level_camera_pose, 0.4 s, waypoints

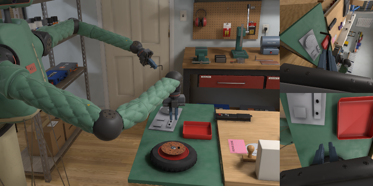R 149 694 1396, 0 100 0, 100 0 0, 15. L 78 557 1872, 58 48 -66, 25 -87 -42, 4. Base. Camera 809, -1 37 93, 100 4 0
R537674599500600500600500500015 L519639718558548434525413458004 B500500500

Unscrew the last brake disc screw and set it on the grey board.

R537671562500600500590500456015 L520639718558548434525413458000
